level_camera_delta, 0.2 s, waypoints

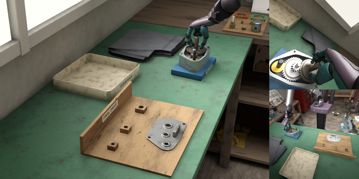R 266 677 1660, -4 100 3, -83 -5 56, 29, tips 15 25 124, 24 68 125, 6 68 125, -10 41 64, -21 39 58. Camera 770, 1 47 88, 100 -1 0

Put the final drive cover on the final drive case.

R497441487500499499499t500500500i500501500m500500500r500499502l500501501
